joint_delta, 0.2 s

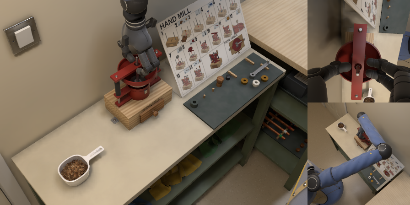R joints 108 35 -116 104 -72 10 -8, 766 -193 205, 1 -1 -100, -97 26 -1, 36, tips 0 -30 158, 15 29 160, -15 29 160. Torso joints 710. Base. Camera 243 515 1095, 34 -53 -78, -84 -55 0

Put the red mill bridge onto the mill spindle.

R500501500502499499501499t500500500i500500500m500500500 B500500500
